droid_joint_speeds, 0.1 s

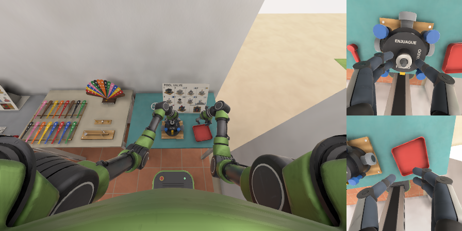R joints 11 7 89 40 -99 89, 512 -232 982, 1 0 -100, -8 -100 0, 35, tips 0 -27 146, 12 26 147, -12 26 147. L joints -18 16 71 38 -76 102, 540 6 939, 0 2 -100, 1 -100 -2, 46, tips 0 32 145, 12 -31 147, -12 -31 147. Torso joints 830. Base. Head 0 60. Camera 101 -1 1819, 50 0 -87, 0 -100 0

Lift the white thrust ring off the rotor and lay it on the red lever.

[0.00, 0.00, 0.00, 0.00, 0.00, 0.00, 0.72, 0.000, 0.000, 0.000, 0.000, 0.000, 0.000, 0.000, 0.000, 0.000, 0.00, 0.00, 0.00, 0.00, 0.00, 0.00, 0.72, 0.000, 0.000, 0.000, 0.000, 0.000, 0.000, 0.000, 0.000, 0.000, 0.000, 0.000, 0.000, 0.00, 0.00, 0.00]
